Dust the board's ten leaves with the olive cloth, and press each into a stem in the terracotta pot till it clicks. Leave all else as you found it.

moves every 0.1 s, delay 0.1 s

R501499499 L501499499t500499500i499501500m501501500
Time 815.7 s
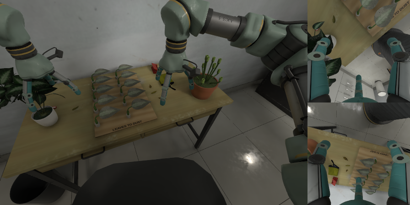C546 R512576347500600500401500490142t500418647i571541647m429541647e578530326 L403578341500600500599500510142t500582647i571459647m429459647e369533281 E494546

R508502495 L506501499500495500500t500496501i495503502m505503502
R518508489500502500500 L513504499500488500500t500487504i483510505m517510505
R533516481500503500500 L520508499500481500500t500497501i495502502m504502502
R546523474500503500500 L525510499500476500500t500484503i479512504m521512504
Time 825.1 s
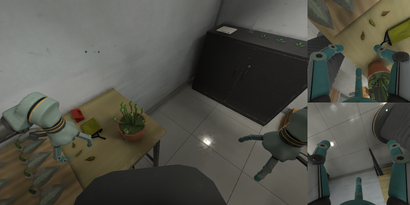C546 R598622299500600500400500506142t500418647i571541647m429541647e641549246 L416624310500600500433500574083t500550647i543475647m457475647e363577266 E494546

E565500
E598500
E621500
E627500
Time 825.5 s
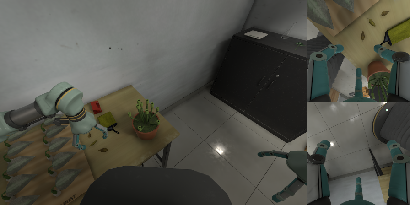C546 R610622277500600500404500527142t500418647i571541647m429541647e641549215 L435624325500600500450500587083t500550647i543475647m457475647e373577294 E507546

E616500
E589500
hold
hold
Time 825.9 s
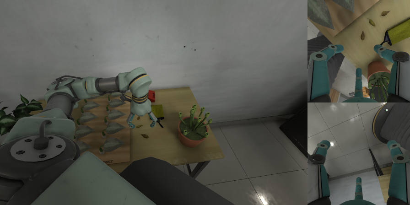C546 R617622213500600500431500572142t500418647i571541647m429541647e613549144 L491624344500600500501500600083t500550647i543475647m457475647e422577348 E537546

hold
hold
hold
hold
hold
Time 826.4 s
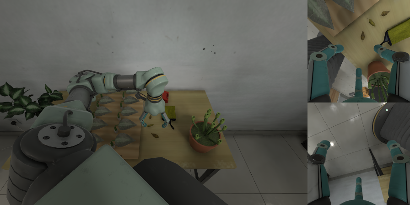C546 R616622207500600500435500576142t500418647i571541647m429541647e608549138 L497624344500600500506500600083t500550647i543475647m457475647e428577351 E540546

L505503511
L512507525
L520513542
L526516552
L528520558e531503507
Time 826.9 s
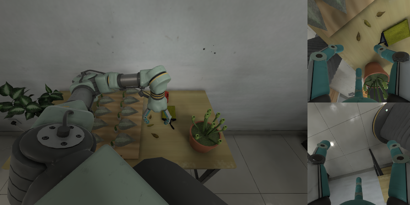C546 R616622207500600500435500576142t500418647i571541647m429541647e608549138 L501626352500600500506500600083t500550647i543475647m457475647e431578352 E540546

L529522560e536500508
L528523559
L527523557
L524523549
